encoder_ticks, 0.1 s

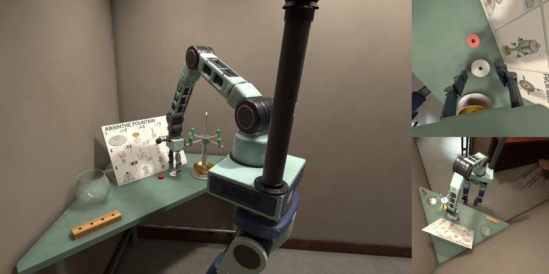R joints 22 61 1 92 -2 28 -84, 517 -191 37, 0 0 -100, 90 -44 0, 76. Torso joints 411. Base. Camera -226 706 658, 50 -80 -35, -84 -54 5
2301,2740,2061,3090,2021,2363,1096,76,411,0,0,2048

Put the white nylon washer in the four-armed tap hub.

2301,2760,2061,3081,2020,2349,1098,76,411,0,0,2048
